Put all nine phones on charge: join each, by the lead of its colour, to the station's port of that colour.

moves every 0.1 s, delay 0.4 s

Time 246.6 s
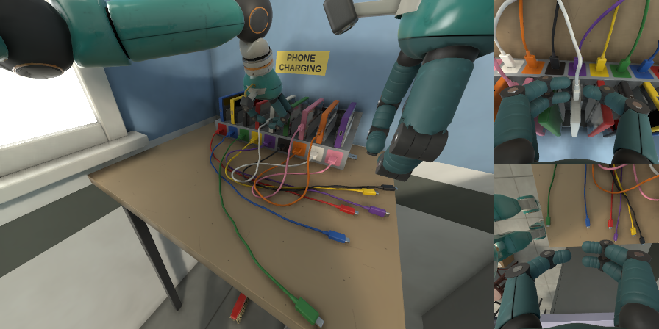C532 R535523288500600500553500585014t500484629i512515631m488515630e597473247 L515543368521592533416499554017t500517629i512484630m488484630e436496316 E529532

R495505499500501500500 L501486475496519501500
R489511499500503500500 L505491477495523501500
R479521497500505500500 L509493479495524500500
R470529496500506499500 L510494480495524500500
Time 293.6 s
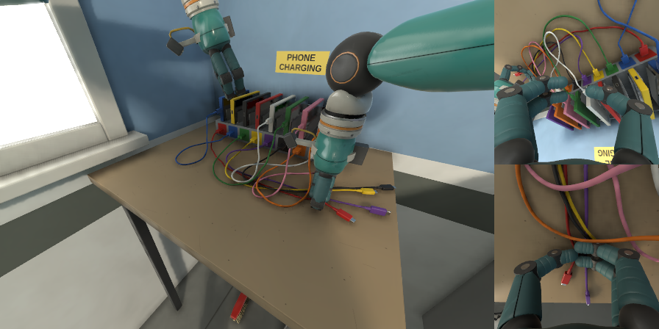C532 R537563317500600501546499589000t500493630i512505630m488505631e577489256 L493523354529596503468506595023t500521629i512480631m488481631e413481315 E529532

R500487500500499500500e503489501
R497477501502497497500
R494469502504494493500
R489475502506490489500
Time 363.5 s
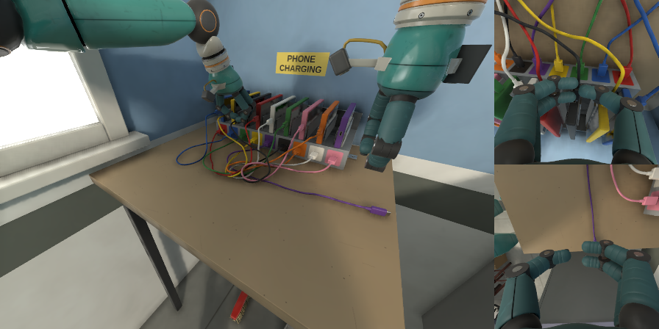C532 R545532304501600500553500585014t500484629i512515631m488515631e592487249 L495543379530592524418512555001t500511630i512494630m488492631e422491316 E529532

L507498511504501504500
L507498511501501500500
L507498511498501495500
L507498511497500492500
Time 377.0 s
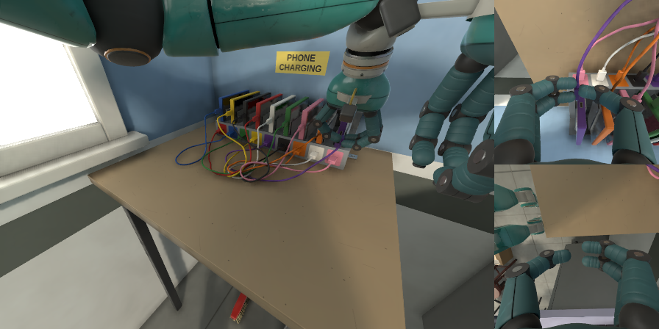C532 R544524283500600500553500585014t500484629i512515631m488515631e603478240 L550543338515595526417498556002t500511629i512492629m488491631e468493312 E529532

L500500508498500499500
L500500510498500499500i500510494
L501500510498500500500
L503499507
L503500505
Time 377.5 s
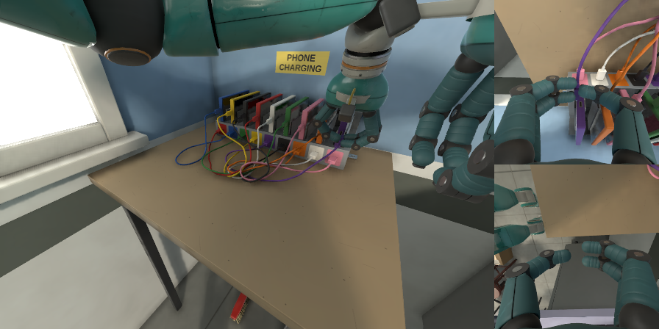C532 R544524283500600500553500585014t500484629i512515631m488515631e603478240 L550543339516595526417498556002t500511629i512492629m488491631e468492312 E529532

L503500504
L502500504t500484489i500511494
L502501505t500482487i500513493m500516490
L502501504t500480485i500514492m500518489
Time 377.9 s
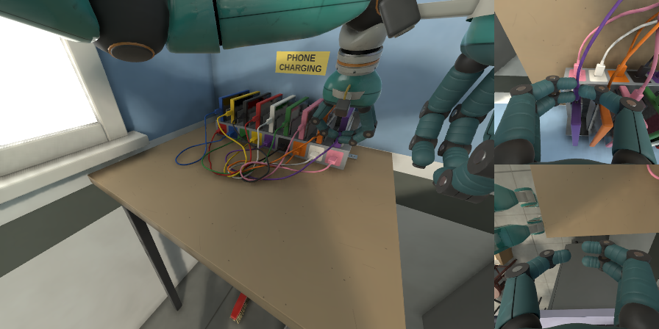C532 R544524283500600500553500585014t500484629i512515631m488515631e603478240 L551543343516596523417500556002t500511629i512492629m488491631e469491312 E529532

Lt500479484i500515491m500519488
hold
hold
hold
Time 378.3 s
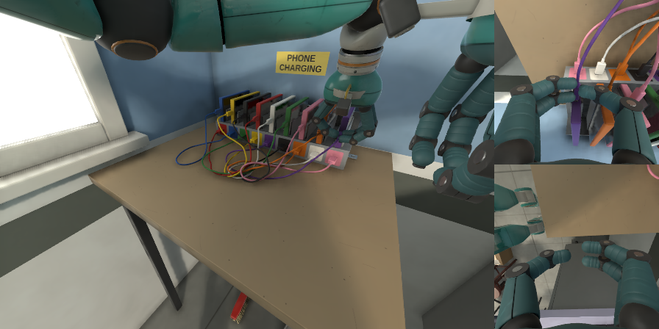C532 R544524283500600500553500585014t500484629i512515631m488515631e603478240 L552543344516596523417500556002t500511629i512493629m488491631e470491312 E529532

L502501504501500499500
L503501506502500499500
L503501506502500499500
L503501506502500498500
L504501507502500498500
L504501508502500499500
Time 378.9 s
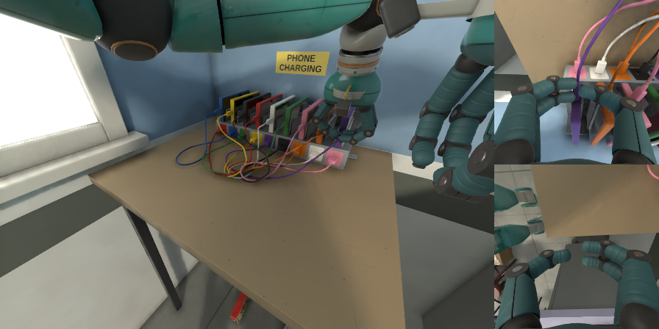C532 R544524283500600500553500585014t500484629i512515631m488515631e603478240 L552543345517595524417500556001t500510629i512493629m488491631e470491312 E529532

hold
hold
L503501505t500481486i500513493m500517490
L501500502t500490492i500505497m500508494
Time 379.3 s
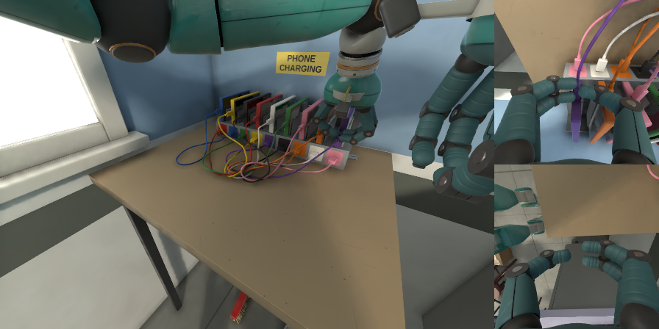C532 R544524283500600500553500585014t500484629i512515631m488515631e603478241 L553543345519595527417500556001t500510629i512493629m488491631e470492312 E529532

L501500501500500500500t500502499i500495501m500497499
L501500500t500506500i500492502m500493500
Lt500507500i500491502m500492500
L500500500t500506501
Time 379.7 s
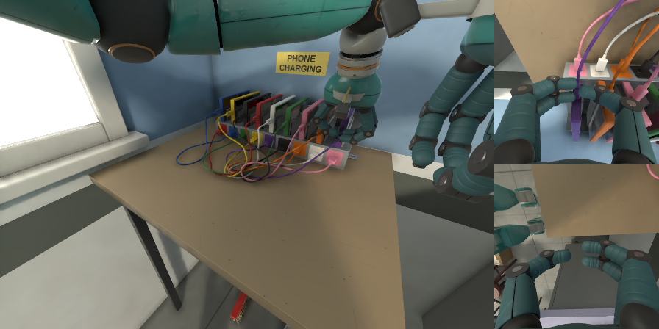C532 R544524283500600500553500585014t500484629i512515631m488515631e603478240 L552543345519594527417500556002t500511630i512493629m488491631e469492312 E529532

L499498499i500498500m500498500
L497494498t500503501
L496487495i500501500
L493481491t500499500
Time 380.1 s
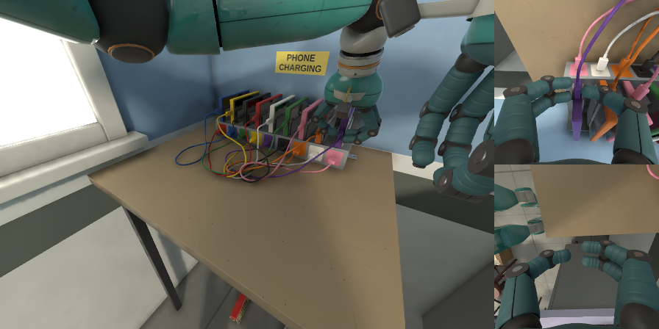C532 R544524283500600500553500585014t500484629i512515631m488515631e603478240 L553543345519594527417500556014t500516629i512485630m488485630e469492312 E529532

L483477485
L472476480t500503500i500495500m500495500
L464478482t500511500i500488500m500488500e466495511
L459481485t500511500e462494510
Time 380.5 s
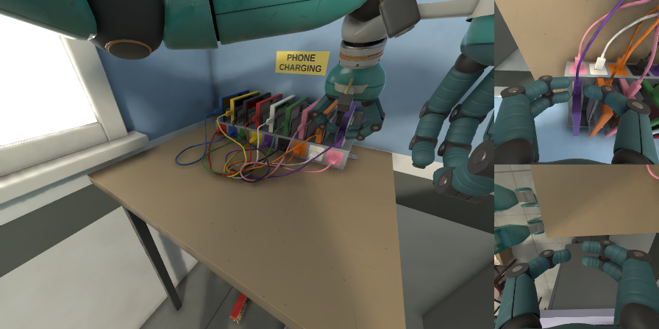C532 R544524283500600500553500585014t500484629i512515631m488515631e603478240 L551538343519594527417500556018t500519630i512484630m488484630e468491313 E529532

L457484487i500492500
L458485489
L463487490
L471490492
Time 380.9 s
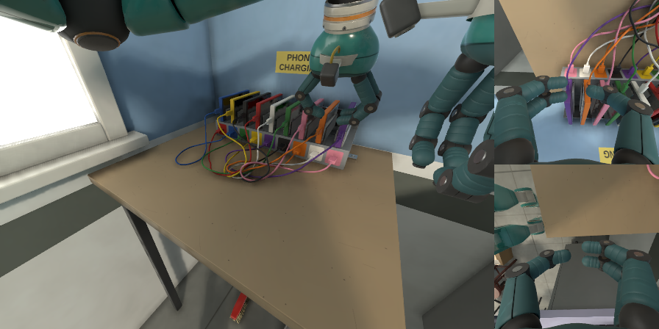C532 R544524283500600500553500585014t500484629i512515631m488515631e603478240 L538528335519594528417500556030t500524630i512478630m488477630e457489317 E529532

L480493495
L487496497
L494498499
hold
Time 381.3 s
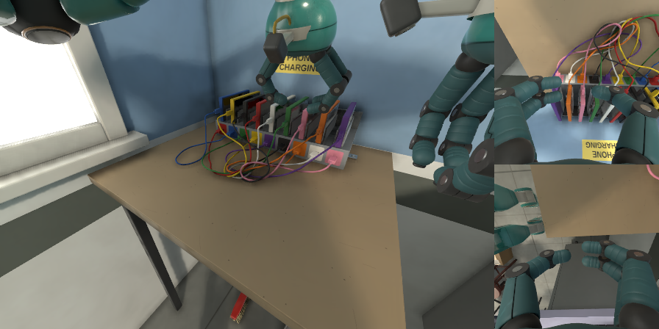C532 R544523283500600500553500585014t500484629i512515631m488515631e603478240 L521522330519594527417500556040t500529630i512472631m488472630e440487319 E529532

hold
hold
hold
hold
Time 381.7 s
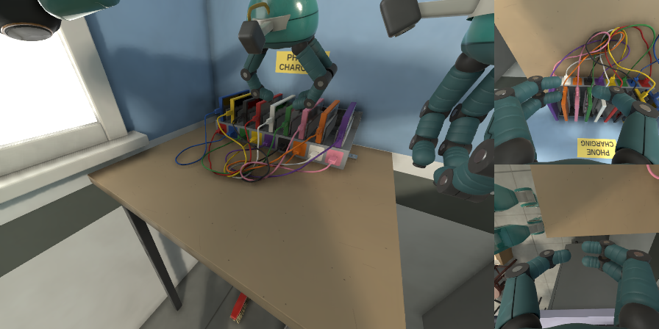C532 R544524283500600500553500585014t500484629i512515631m488515631e603478240 L516520329519594527417500556040t500529630i512472631m488472630e434486319 E529532

hold
hold
hold
hold
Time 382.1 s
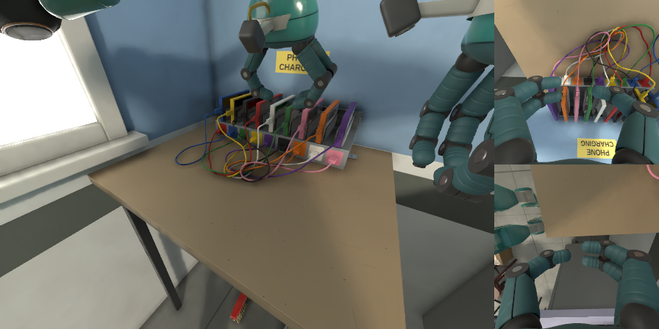C532 R544524283500600500553500585014t500484629i512515631m488515631e603478240 L516520329519594527417500556040t500529630i512472631m488472630e434486319 E529532

hold
hold
hold
hold
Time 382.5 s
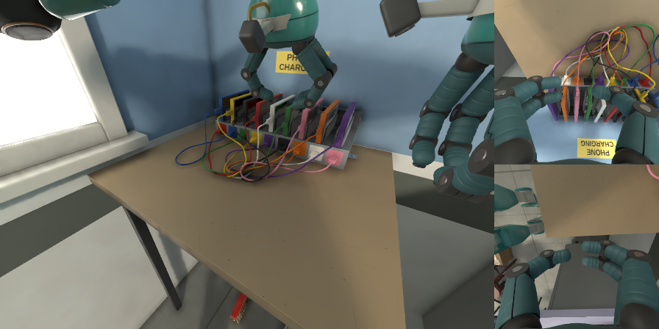C532 R544523283500600500553500585014t500484629i512515631m488515631e603478240 L516520329519594527417500556040t500529630i512472631m488472630e434486319 E529532

done
